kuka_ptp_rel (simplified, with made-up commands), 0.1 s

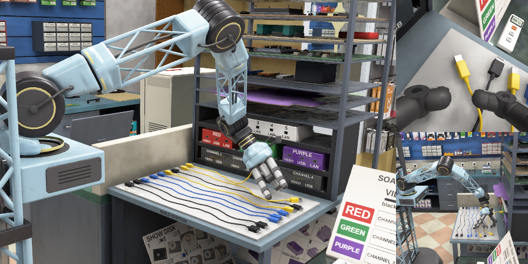R joints 23 64 35 91 85 -66 30, 840 -173 48, 20 -64 -74, -86 -48 19, 23, tips 0 -25 158, 30 125 157, 0 22 160, -30 125 157. Torso joints 629. Base. Camera -444 -998 579, 71 67 -23, 69 -72 3

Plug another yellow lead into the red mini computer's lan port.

PTP_REL {A1 -0.16, A2 0.09, A3 -0.11, A4 -0.21, A5 0.05, A6 -0.23, A7 0.25}
GRIP(22.6)
